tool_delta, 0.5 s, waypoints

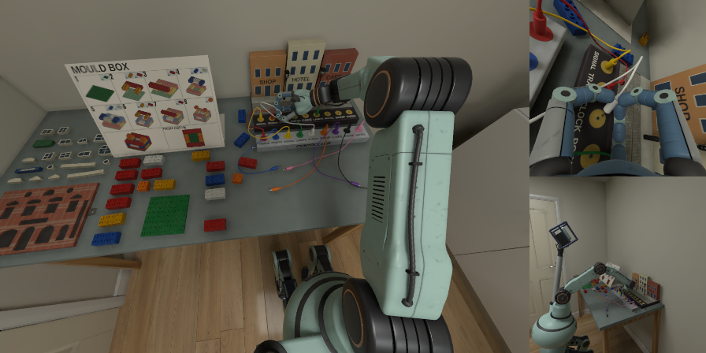R 46 489 592, -84 50 19, 8 -24 97, 5, tips 0 -13 131, 5 6 130, -7 7 130. Base. Camera 552, 0 87 50, 100 0 0

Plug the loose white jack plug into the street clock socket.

R494496499500500500495t500515489i485489485m516487484 B500500500
